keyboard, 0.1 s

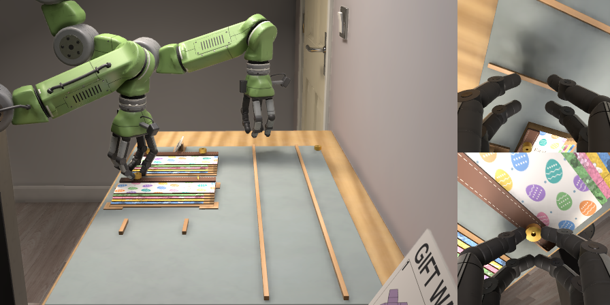R -227 439 1277, -7 99 7, -72 0 -69, 14, tips 18 -15 146, 18 15 146, -18 7 143, -18 -6 143. L 72 405 1496, 0 100 0, 33 0 -95, 30, tips 18 23 147, 18 -23 147, -18 -23 147, -18 23 146. Base. Camera 1289, 0 30 95, 100 1 0

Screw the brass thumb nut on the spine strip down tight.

R> d4 w1 e13 x14
